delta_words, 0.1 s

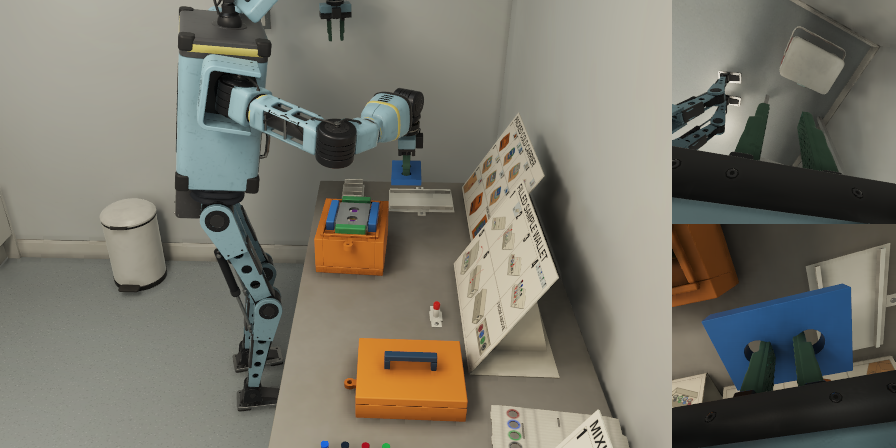R 185 868 1735, 2 100 0, 9 -1 100, 19. L -13 680 2455, 1 100 0, 99 -1 13, 32. Base. Camera 1036, -1 51 86, 100 2 0

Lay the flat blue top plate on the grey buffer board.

R left 37 up 15 near 38 tipleft 1 close 8 L right 0 tipaway 0 B500500500
